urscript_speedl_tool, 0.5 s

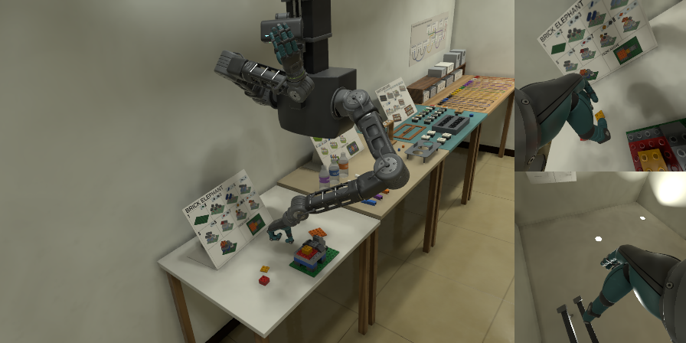R 36 162 1270, -38 -91 20, 10 -25 -96, 96, tips 15 -12 123, 21 106 124, 4 106 125, -13 107 122. L -5 980 1310, 1 100 0, 87 -1 -49, 23, tips 16 -20 107, 16 -74 107, 6 -43 73, -10 -41 65. Base. Camera 1862, -5 44 90, 99 11 0

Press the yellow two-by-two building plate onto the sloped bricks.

speedl(in_tool([0.000, 0.000, 0.000, 0.00, 0.00, 0.00]), a=5) # right
rq_move(0) # right
set_thumb([0.000, 0.000, 0.000]) # right
set_index([0.000, 0.000, 0.000]) # right
set_middle([0.000, 0.000, 0.000]) # right
set_ring([0.000, 0.000, 0.000]) # right
speedl(in_tool([-0.097, -0.098, 0.136, 0.01, 0.01, -0.22]), a=5) # left
rq_move(182) # left
set_thumb([0.000, 0.000, 0.000]) # left
set_index([0.000, 0.000, 0.000]) # left
set_middle([0.000, 0.000, 0.000]) # left
set_ring([0.000, 0.000, 0.000]) # left
set_base([0.000, 0.000, 0.000])
